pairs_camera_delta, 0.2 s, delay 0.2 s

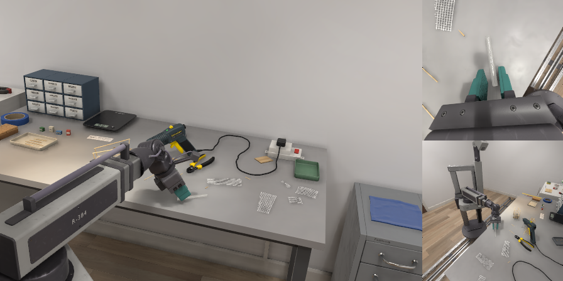R -90 164 1293, 47 71 52, 35 40 -85, 24. Base. Camera 694, 7 -92 -39

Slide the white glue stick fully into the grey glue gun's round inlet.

position x=+1 y=+4 z=+2 rotation rx=-1.1 ry=-0.9 rz=+2.4 grip=-3 | base forward=+0 left=+0 turn_left=+0.0
